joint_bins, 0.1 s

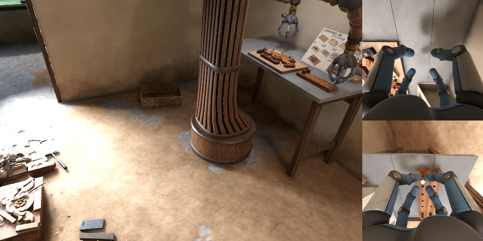R joints 85 88 -126 107 76 -56 -109, 476 -565 79, 0 0 -100, -72 69 0, 32, tips 0 -26 179, 26 0 179, 0 26 179, -26 0 179. L joints 44 71 -99 95 70 -83 -80, 687 192 142, 0 0 -100, 70 71 0, 67, tips 0 43 179, 43 0 179, 0 -44 179, -44 0 179. Torso joints 464. Base. Camera -1059 -1568 808, 31 75 -58, 93 -37 1

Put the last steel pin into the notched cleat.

128 128 128 128 128 128 129 42 128 128 128 128 128 128 128 128 128 128 128 128 128 128 128 128 128 128 128 88 128 128 128 128 128 128 128 128 128 128 128 128 128 128 128 128
